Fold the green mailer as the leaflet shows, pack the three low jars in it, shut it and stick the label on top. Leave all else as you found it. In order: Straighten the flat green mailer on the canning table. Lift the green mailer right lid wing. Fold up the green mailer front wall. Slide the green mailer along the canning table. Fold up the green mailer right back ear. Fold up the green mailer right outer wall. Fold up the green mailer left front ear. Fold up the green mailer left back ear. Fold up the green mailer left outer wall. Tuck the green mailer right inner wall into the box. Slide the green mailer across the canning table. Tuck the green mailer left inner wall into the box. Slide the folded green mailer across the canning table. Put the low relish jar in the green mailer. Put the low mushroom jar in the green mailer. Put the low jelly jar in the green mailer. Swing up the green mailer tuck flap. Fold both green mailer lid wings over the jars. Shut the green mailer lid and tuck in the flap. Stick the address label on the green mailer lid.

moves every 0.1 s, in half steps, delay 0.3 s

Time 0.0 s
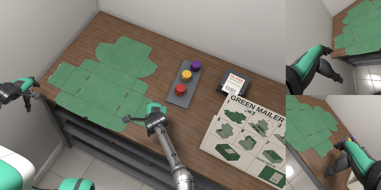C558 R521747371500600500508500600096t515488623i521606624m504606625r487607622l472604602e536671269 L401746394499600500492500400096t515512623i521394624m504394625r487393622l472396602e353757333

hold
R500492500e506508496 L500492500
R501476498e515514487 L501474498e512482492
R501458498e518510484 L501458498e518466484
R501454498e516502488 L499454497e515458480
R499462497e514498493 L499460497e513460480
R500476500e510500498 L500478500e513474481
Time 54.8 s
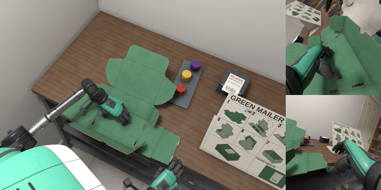C558 R541766332527564572572437529062t515508624i521585625m504585625r487586621l472588609e531749207 L483781385499600500406499535078t515500625i521407625m504409625r487406621l473407608e399745345

R502502505 Lm499494502
Lt500499500
Lm498494502
R502514505 L497528501t500499500
R502538510 Lm498493502
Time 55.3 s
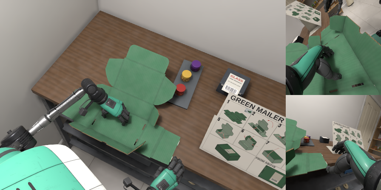C558 R541766333527564572572437529062t515508624i521585625m504585625r487586621l472588609e531749208 L483781386500600500406500535078t515500624i521407625m505408625r487406621l473407608e399745345

R506550516
R511546520
R515530526 Lm498493501
R518514534499502502500 Lm498492501
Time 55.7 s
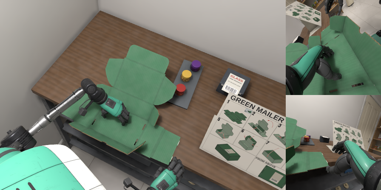C558 R541771334527564572572437529062t515508624i521585625m504585625r487586621l472588609e530750209 L482781386500600500406500535077t515500624i521407625m504408625r487406621l473407608e399745345

R518498534
R516480529498502504500
R511462520499504508500 Lm497492501
R504448515498506510500e502506514
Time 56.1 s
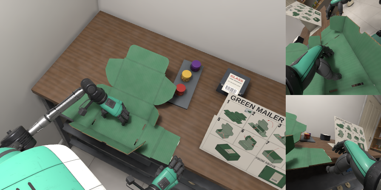C558 R544776339527564572573438528062t515508624i521585625m504585625r487586621l472588609e530754214 L482781386500600500406500535077t515500624i521407625m504408625r487406621l473407608e399745345

R495442515499504513500t500501501 Lm497491501
R484446521498502514500
R474454528497500516500
R465464535497498516500t502503500 Lt500500501
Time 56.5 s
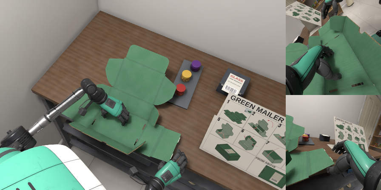C558 R545768342525567570577442527063t514507624i521585625m504585625r487586621l472588609e530755218 L482781386500600500406500535077t515499624i521407625m504408625r487406621l473406608e399744345

R457476542497492516500t503502500 Lm498490501
R456488546499488517500t504501500
R456498546499484517500e503510538
R457508547499478517500
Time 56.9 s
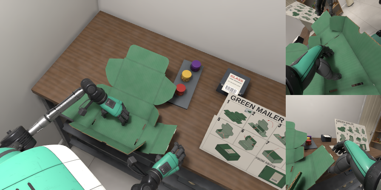C558 R538758347516570569583452529062t513509624i521585625m504585625r487586621l472588609e526759226 L482781386500600500406500535078t515499625i521407625m504407625r487406621l473406608e399744345

R460512546498476514500t503500500
R462512542500476511500 Lt500500499
R463508538499476508500t502499500 Lm499493500
R467504536499478506500t502498500
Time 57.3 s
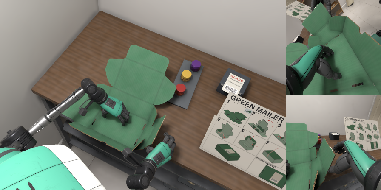C558 R528758356498572570583463541061t515509625i521585625m504585625r487586621l472588609e527761234 L483780386500600500406500535078t515499625i521407625m503406625r487406621l473406608e399744345

R468504532500482504500 Lm499494501
R467506529499484502500t502498500
R466508529499486502500t502497500
R466510527499488502500
